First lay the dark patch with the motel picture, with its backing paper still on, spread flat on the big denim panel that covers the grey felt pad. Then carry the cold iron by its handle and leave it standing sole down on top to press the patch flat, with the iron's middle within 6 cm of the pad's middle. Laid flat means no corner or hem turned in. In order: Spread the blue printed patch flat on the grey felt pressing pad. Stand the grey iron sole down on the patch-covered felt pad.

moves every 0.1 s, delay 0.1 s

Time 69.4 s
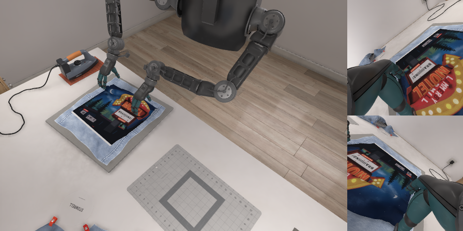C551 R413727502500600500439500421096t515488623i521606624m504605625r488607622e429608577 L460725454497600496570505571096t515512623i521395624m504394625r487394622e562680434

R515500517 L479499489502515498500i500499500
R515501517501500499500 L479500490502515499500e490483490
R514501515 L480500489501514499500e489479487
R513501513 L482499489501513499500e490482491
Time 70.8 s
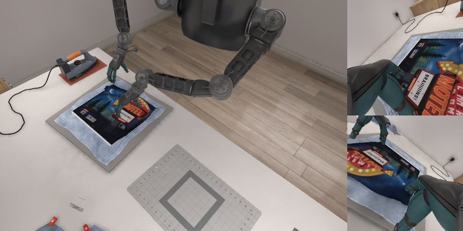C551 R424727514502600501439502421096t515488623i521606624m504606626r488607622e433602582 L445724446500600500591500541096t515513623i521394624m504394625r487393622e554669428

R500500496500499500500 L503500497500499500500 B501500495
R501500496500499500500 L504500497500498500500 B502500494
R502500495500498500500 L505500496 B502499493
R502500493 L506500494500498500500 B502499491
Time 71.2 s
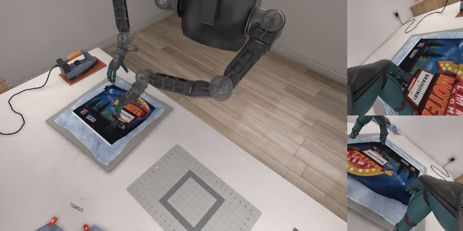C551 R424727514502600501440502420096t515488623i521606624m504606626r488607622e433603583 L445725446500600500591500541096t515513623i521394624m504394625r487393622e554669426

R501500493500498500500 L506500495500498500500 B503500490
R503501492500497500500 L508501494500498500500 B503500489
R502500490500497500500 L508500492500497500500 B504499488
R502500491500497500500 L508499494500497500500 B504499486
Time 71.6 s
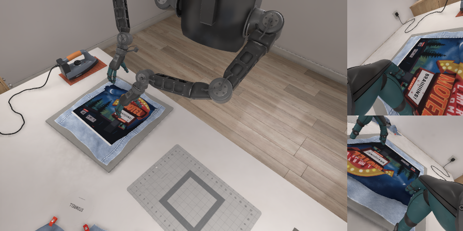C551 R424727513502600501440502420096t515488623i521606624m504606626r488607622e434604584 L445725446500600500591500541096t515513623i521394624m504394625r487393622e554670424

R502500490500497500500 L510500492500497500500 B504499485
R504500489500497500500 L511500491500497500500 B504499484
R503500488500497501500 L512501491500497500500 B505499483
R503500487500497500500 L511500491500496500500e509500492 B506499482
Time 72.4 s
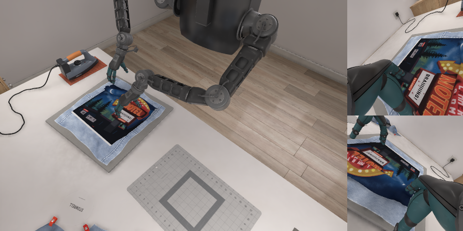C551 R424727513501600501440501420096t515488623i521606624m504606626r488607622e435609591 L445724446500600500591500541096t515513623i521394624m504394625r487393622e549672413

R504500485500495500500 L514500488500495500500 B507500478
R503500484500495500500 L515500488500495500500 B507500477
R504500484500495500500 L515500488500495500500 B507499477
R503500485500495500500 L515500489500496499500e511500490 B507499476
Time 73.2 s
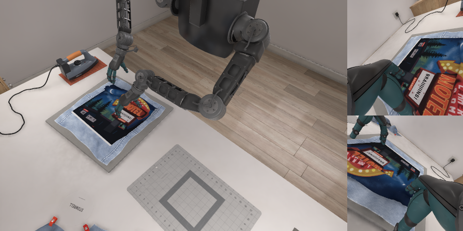C551 R424727513501600501440502420096t515488623i521606624m504606626r488607622e439616598 L445724446500600500591500541096t515513623i521394624m504394625r487393622e543673403

R503500484500495500500 L515500488500495500500 B508501475
R504500483500495500500 L516500487500495500500 B508500475
R504500484500495500500 L515500490500495500500 B508500475
R503499485500495500500 L515500489500495500500 B507501475
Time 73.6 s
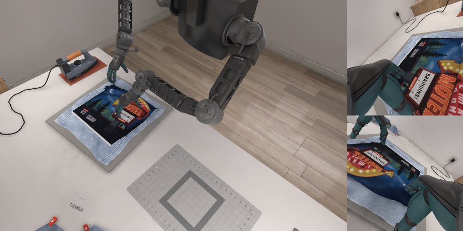C551 R424727513501600502440502420096t515488623i521606624m504606626r488607622e443622603 L445725446500600500591500541096t515513623i521394624m504394625r487393622e538675396

R504500484500495500500 L515500488500495499500 B507501475
R504500484499495500500 L515500488500495499500e510499491 B508501475
R501500486499495500500 L513499490500495500500e510499491 B508501475
R502500485500495500500 L514499489500495500500e511500492 B507501476
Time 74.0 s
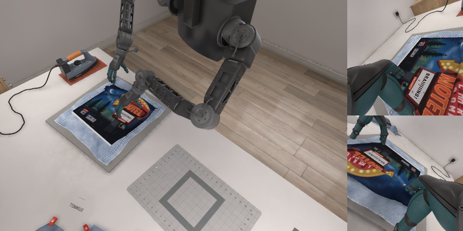C551 R424727513501600501440502420096t515488623i521606624m504606626r488607622e446626606 L445725446500600500591500541096t515513623i521394624m504394625r487393622e534675392

R503500486500495500500 L514500490500495500500 B507502477
R503500486500496500500 L514501490500496500500 B507502477
R501500486500496500500 L512500490500496500500 B507501477
R501500487500496500500 L511500491500495500500 B506501478
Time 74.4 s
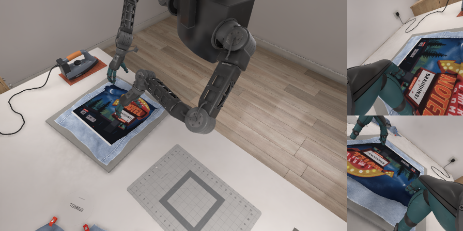C551 R424727513502600501440502420096t515488623i521606624m504606626r488607622e450631608 L446725446500600500591500541096t515513623i521394624m504394625r487393622e530675387

R502500489500496500500 L512500492500496500500 B506502479
R503500488500496500500 L513500491499496500500 B506502480
R502500488500496500500 L511500491499496500500 B505502481
R501499489500496501500 L509500493500496500500 B505502482
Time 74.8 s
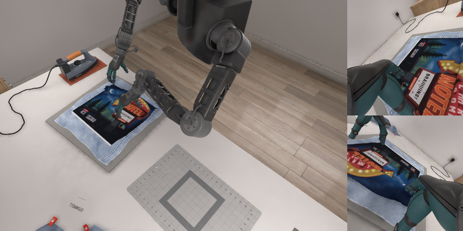C551 R424727513502600501440502420096t515488623i521606624m504606626r488607622e455636611 L445724446500600500591501541096t515513623i521394624m504394625r487393622e524676383

R502500490500496500500 L510500492500497499500 B505501483
R501500490500497500500 L509500493500497499500 B505501484
R500500492500497500500 L507500494500497500500e505498495 B504502485
R501500492500497500500 L508501494500497500500e504498495 B504502485
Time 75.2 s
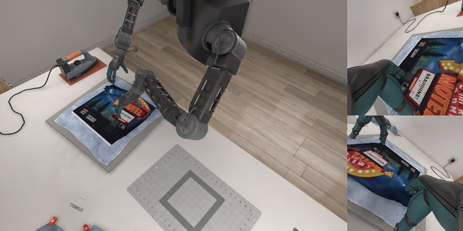C551 R423727513501600501440502420096t515488623i521606624m504606626r488607622e457639611 L445724446500600500591500541096t515513623i521394624m504394625r487393622e521676381

R502501492500497500500 L507500494500497500500 B504501487
R500500494500498500500 L505500496 B503501488
R500500495500498500500 L505500496500498500500 B502501490
R502500494 L506500496500498500500 B502501491
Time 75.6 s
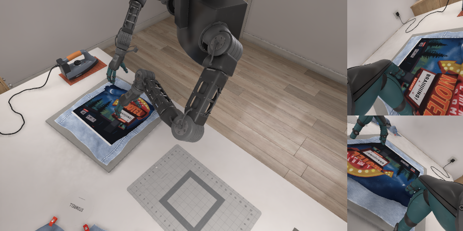C551 R423727513501600501440502420096t515488623i521606624m504606626r488607622e460642612 L445725446500600500591500541096t515513623i521394624m504394625r487393622e517676378

R501500495500499500500 L504499497500498500500 B502501492
R499499496500499500500 L503500497 B502501493
R499500497500499500500 L503501497500499500500 B502501495
R501500498500499500500 B501501496
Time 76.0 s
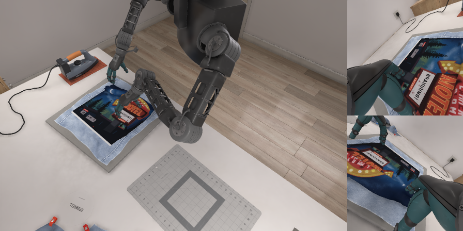C551 R424727513501600501440502420096t515488623i521606624m504606626r488607622e462643612 L445724446500600500591500541096t515513623i521394624m504394625r487393622e516676377

L501500499
B500500499
R500500500
hold
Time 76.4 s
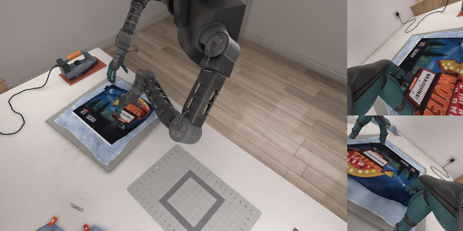C551 R424727513501600501440502420096t515488623i521606624m504606626r488607622e462643612 L445725446500600500591500541096t515513623i521394624m504394625r487393622e515676377

hold
hold
L491500504500504500500
R500501500 L482501509500508500500
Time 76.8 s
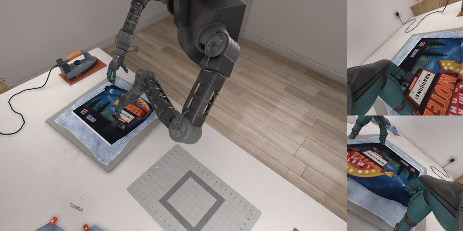C551 R424727513501600501440502420096t515488623i521606624m504606626r488607622e462643612 L445725446500600500591500541096t515513623i521394624m504394625r487393622e515676377

R500501501 L473501513500511500500
L468502516500514501500
R501501501 L465502517500515501500
R501501501499500501500 L464502518500516500500e477492511
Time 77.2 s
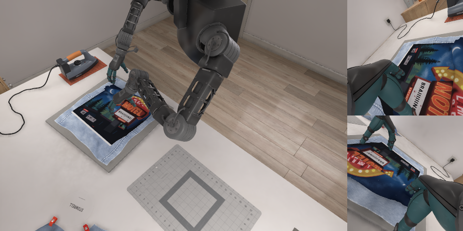C551 R424727513501600501440502420096t515488623i521606624m504606626r488607622e462643612 L435725451500600500596500526096t515513623i521394624m504394625r487393622e509675380

R501501501 L463502519501516500500e476490512
R500501501 L463502518501516501500
R500502501 L464502518500516501500
R501503501 L465503517500515501500
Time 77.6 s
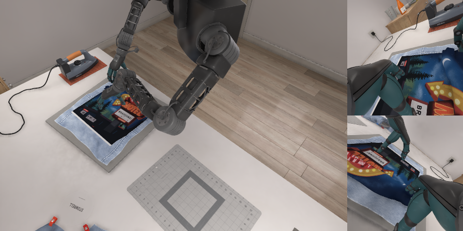C551 R424728513500600500440500420096t515488623i521606624m504606626r488607622e463643613 L419726459500600500600500503096t515513623i521394624m504394625r487393622e499671386

R501505501 L468506516501513501500
R501509501 L474511514501510500500
R500515500 L482517511500505500500
R500518500 L488520508
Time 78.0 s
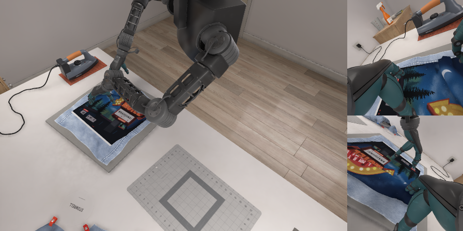C551 R425730514500600500440501420096t515488623i521606624m504606626r488607622e463644612 L406729465499600500599501484096t515513623i521394624m504394625r487393622e491669393

R500517500 L494519505
R500514500 L498514502
R500512500 L500512501
R500511500 L500510500
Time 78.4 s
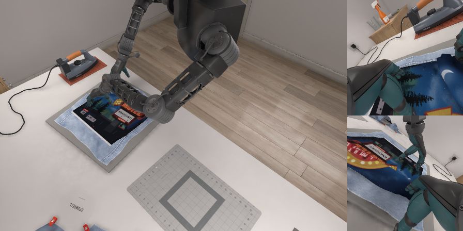C551 R424738514500600500440501420096t515488623i521606624m504606626r488607622e463649611 L402737468499600500598501483096t515513623i521394624m504394625r487393622e490672400

R500507500 L500506500e499499500
R500503500 L500502500500501500500
hold
Rm500501500
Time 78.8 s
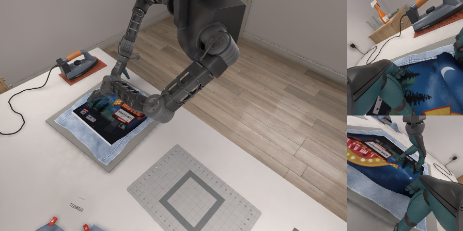C551 R424740513500600500440500420096t515488623i521606624m504605625r488607622e463650610 L402739468499600500598501482096t515513623i521394624m504395625r487393622e490671400

R501502501m500502500 L501502500m500498501
R501504501 L501504500
R501506501 L501507500m501498501
R501507501 L501508499m501497500
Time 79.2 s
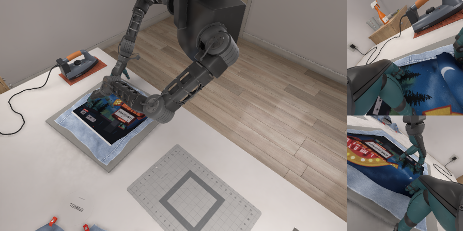C551 R424740513499600499440499420096t515488623i521606624m504605625r488607622e463650610 L402739468498600500598502482096t515513623i521394624m503396625r487393622e490672400

R501507501 L502508499
Rm500503501 Lt500499500m501495500
Rm500504501 Lm501494500
Ri499501500 L501508497t500498501
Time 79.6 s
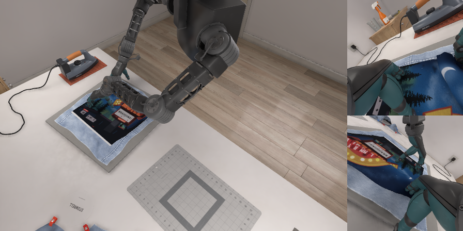C551 R424740513498600498440498420096t515488623i521605624m504604625r488607622e463650610 L401739468497600500598503482096t515514622i521394624m503397625r487393622e490672400

Rm500505501 L499508495m502493500
Rm501506501 L497507492t499496501m502492500
L496507489m501491500
L494507487
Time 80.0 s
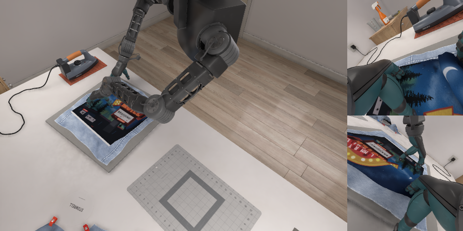C551 R424740514498600498440497420096t515488623i520605624m504605625r488607622e463650610 L400739467497600501598503482096t516514622i521394624m506396625r487393622e490672399

Ri501501500m500506500 L493507485t498496501m498492500
L493507485m497493500
L494507484t497497501m496494500
Rm499505500 L494507483t497498500m495495500
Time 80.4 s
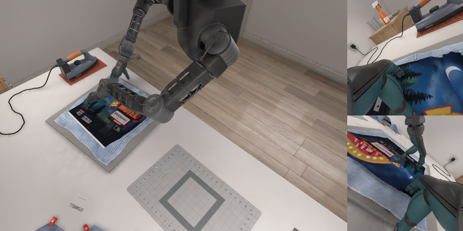C551 R424740514498600498440497420096t515488623i521606624m505606625r488607622e463650611 L397739464497600501598503481096t516511623i521394624m508392625r487393622e489671399

L493508483m494496500
L494508483m493497499
L495508484t497499499m493498499
R501506500m500500501 L496507485m492499500
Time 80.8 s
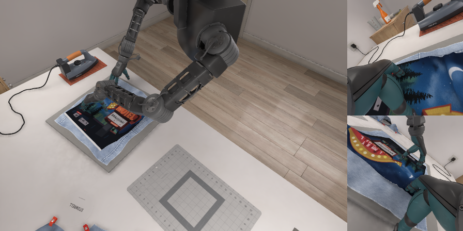C551 R424740514498600498440498420096t515488623i521606624m504612624r488607622e463650610 L394739460497600502598503480096t517510623i521394624m507390625r487393622e489670398

Rm500497502 L497507487t496498500m492500500
R502506501m500495502 Lt496496501m492501500
Ri499498501m500493502 L500507490
Rm500492502 L501507491t497496501m493501501
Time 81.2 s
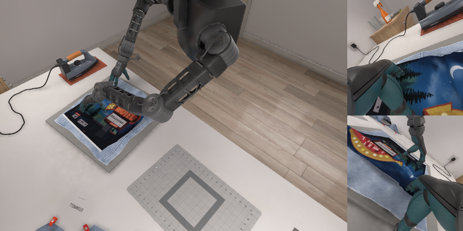C551 R424740513498600498440498420096t515488623i522607624m504613624r488607622e463651610 L393739459497600502598503480096t515510623i521394624m504391624r487393622e489669398

Rm500490502 Lm494502501
Rm500489502 Lt497497500
Rm500488502 Lm494503501
Rm500488503
Rm500487503 Lm494503501
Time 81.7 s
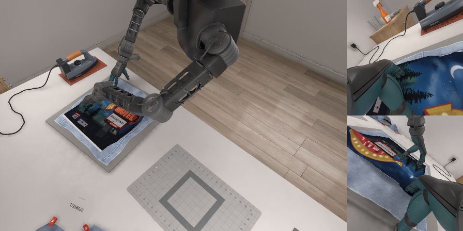C551 R424740513498600498440497420096t515488623i521605625m504611624r488607622e463651610 L393739459497600501598503480096t514509622i521394624m504392625r487393622e488669398

Rm500486503 Lt499498501m494504501
Rm500485503
Ri500501500m500484503
Rm500484503 Lt499498500m495504501
Rm501483502
Ri500501500m501482502 Lt499498500
Lt500498501m495504502
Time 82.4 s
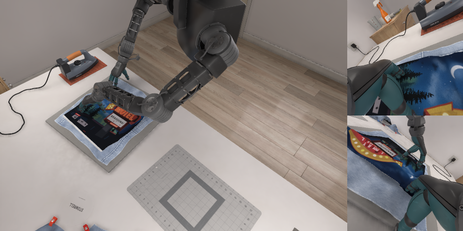C551 R423740513498600498440497420096t515488623i521605624m504609624r488607622e463651610 L393739459497600501598503480096t515510623i521394624m503393625r487393622e488669398

Rm500482502
Rm500482502
Rm500482502 Lt500498500
Lm496504501
Rm500482503
Ri500502499m500481503
hold
Lm495503500
Ri500504499 Lt500498501
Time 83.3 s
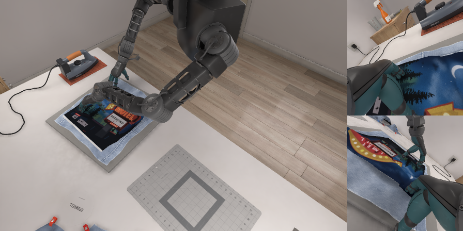C551 R423740513498600498440497420096t515488623i521604625m504607625r488607622e463651610 L393739458497600501598503480096t515509623i521394624m504394626r487393622e489669398

hold
Rm500481502 Lt500498501
Ri500499500 Lt500499500
hold
Lm496503501
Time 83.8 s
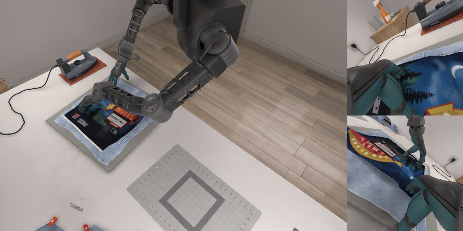C551 R423740513498600498440497420096t515488623i521606624m504607625r488607622e463651610 L393739458497600501598503480096t515509623i521394624m504394625r487393622e488669398

hold
hold
hold
hold
Rm499481502
hold
hold
hold
hold
hold
Rm500481502
Lm496503502
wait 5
Lm495502500
Rm501481501
hold
hold
hold
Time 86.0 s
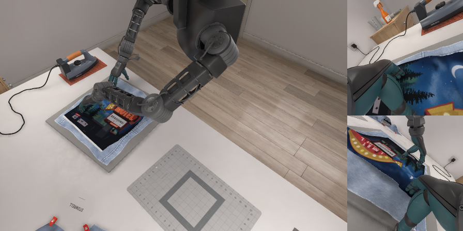C551 R423740513498600498440497420096t515488623i521606624m504606625r488607622e463651610 L393739458497600501598503480096t516509623i521394624m504394625r487393622e489669398

Rm500482502
hold
hold
Rm500483502
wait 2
R505507504 L504507495
R505506504 L505506496m495502501
R505506504503500498500 L507506495499497498500
R504506505502499498500m500484502 L508506494499495498500
R503506505502497498500 L509506493499494498500
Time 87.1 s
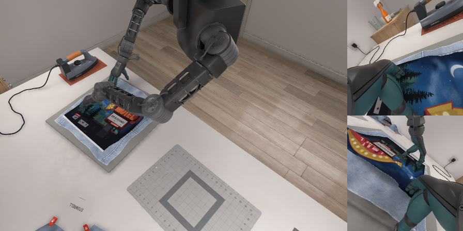C551 R423740513498600498441497419096t515488623i521606624m504605625r488607622e463651610 L394739458497600501598503481096t515508623i521394624m503392625r487393622e489669398

R503506506502496497500m500485502 L510506493499494498500m496504501
R503506506503496497500 L510506493499493498500t501500500
R503506506503496498500 L510506493499493499500m497505501
R503506505502497498500m500486502 L510506493499494499500
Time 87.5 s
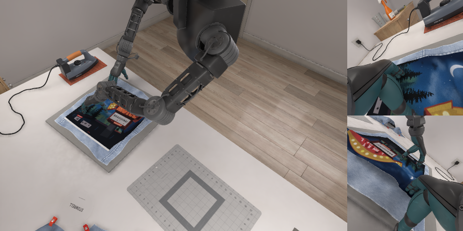C551 R422740513498600498446497416096t515488623i521606624m504605626r488607622e462649610 L396739457497600501599503488096t515508623i521394624m503392625r487393622e491671397

R503506505502498498500 L509506493499495498500m497505501
hold
Lm499505501
R504506504503500498500m499487501 L505506497t499501500
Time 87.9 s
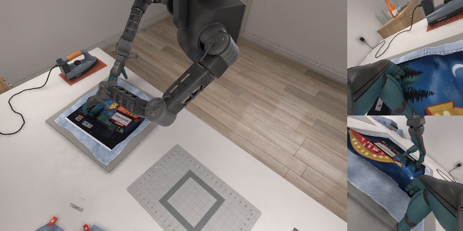C551 R422740514498600498449497414096t515488623i521606624m504605626r488607622e462648610 L398739456497600500600503492096t517506623i521394624m502393625r487393622e492672396

Rm499488501 Lt498501500m500505501
hold
Rm500489501
Lm500506501
Rm500489501
Rm500490501 L504506498500499499500t497501500m500506501
hold
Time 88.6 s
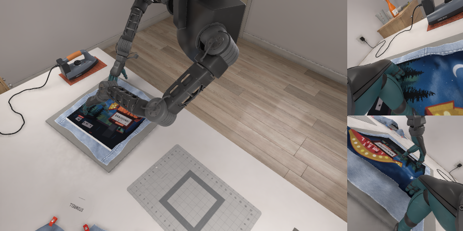C551 R422740514498600498449497414096t515488623i521606624m504605625r488607622e462648610 L398739456497600500600503493096t517507624i521394624m503393625r487393622e492672396

Lt497501499
Lt497501499m500505501
Rm499490502
Rm499491502 Lm501505501
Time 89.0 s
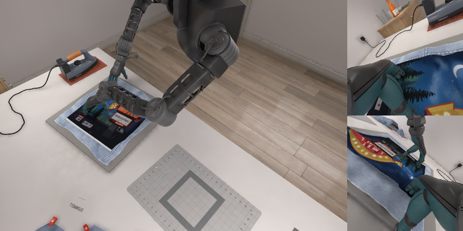C551 R422740514498600498449497414096t515488623i521606624m504605625r488607622e462648610 L398739456497600500600503493096t516507623i521394624m504393625r487393622e492672396

hold
hold
hold
hold
Rm500491501 Lt497500500
Rm500492501
hold
hold
Rm500492502 Lm500506501
Lt496500500
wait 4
Rm499492502 Lm500505501
hold
hold
Rm499493501
hold
hold
R503495503 L504496498
R502484503502501498500t500505502i500492502m500490501r500494500 L505484497
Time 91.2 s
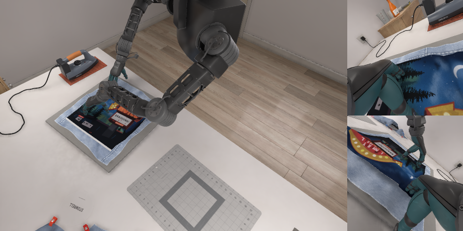C551 R422740514498600498449497414096t515488623i521606624m504606625r488607622e462648610 L398739456497600500600503493096t516507624i521394624m504394625r487393622e492672396

R497469502501503498500t500511501i500483501m501502499r500488500 L506471493500500499500t500502500m500502500
R489459502501506499500t500512501m501506499 L508464488t502505500m500497499e503485478
R482460506501511499500t500511500i500490500r500490499 L517469479m500496499e512486469
R477465509500515500500r500491500 L527478471m500496500e522489464
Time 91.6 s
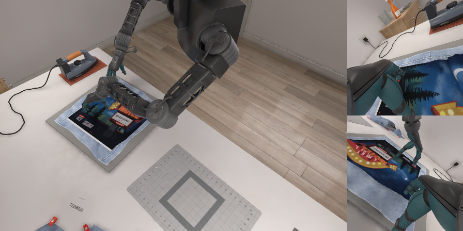C551 R421729515500600500445500416085t515497625i521590625m504603625r488597622e462642613 L401728453498600500600502494096t513509623i521394624m504398626r487393622e493668389

R475471510500517500500t499505498m500501500r500496500 L533486466t501501500m500498500e528492463
R473474510500518500500t500504500i500495500m500494500r500497500 L533490466500500499500e531491465
R472476511500518500500t500502500i500500499m500495500 L532492466
R472476511501518500500t500501500i500501500m500488500 L532492466
